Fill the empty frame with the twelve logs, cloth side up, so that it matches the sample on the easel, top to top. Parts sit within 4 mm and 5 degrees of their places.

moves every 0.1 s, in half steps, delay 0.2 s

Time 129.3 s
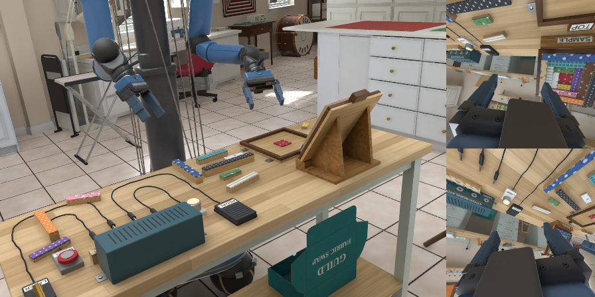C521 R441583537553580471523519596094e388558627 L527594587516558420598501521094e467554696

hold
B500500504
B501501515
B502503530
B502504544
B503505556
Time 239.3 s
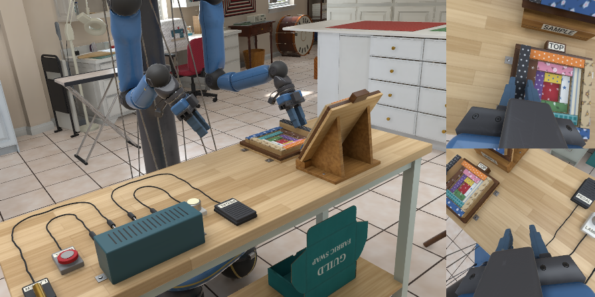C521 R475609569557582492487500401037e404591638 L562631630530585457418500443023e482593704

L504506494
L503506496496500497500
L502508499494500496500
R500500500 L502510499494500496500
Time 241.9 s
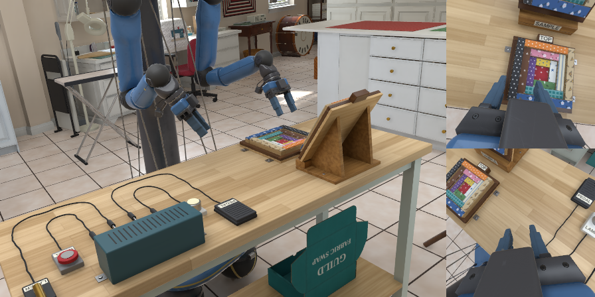C521 R475609570557582492487500401037e404591638 L547617643532583454418500443060e464589716

L461476534
L476482523
L487490511
hold
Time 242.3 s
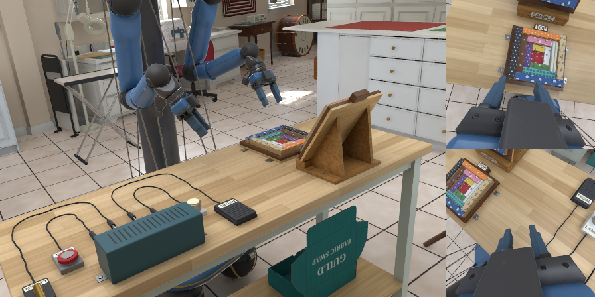C521 R475608570557582492487500401037e404591638 L537611653532583454418500443060e454585722

L500500500
hold
hold
hold
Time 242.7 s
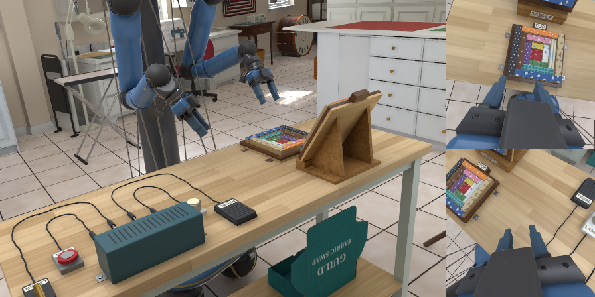C521 R475609570557582492487500401037e404591638 L536610653532583454418500443060e453585722

hold
hold
hold
hold
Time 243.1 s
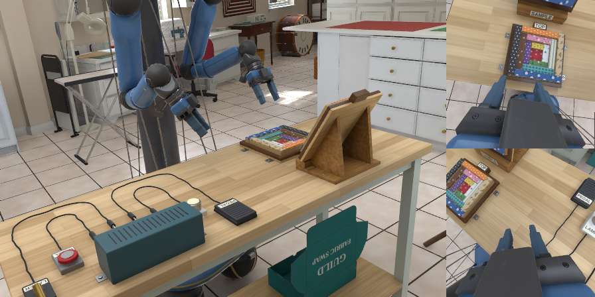C521 R475609570557582492487500401037e404591638 L536610653532583454418500443060e453585722

hold
hold
hold
hold
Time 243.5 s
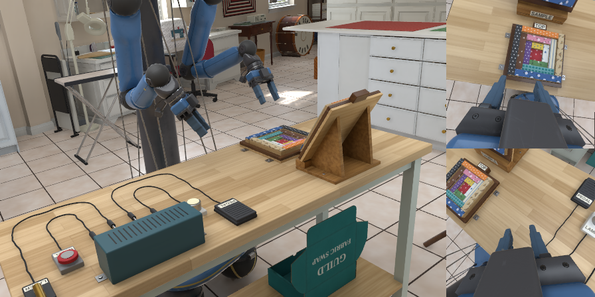C521 R475609570557582492487500401037e404591638 L536610653532583454418500443060e453585722

done
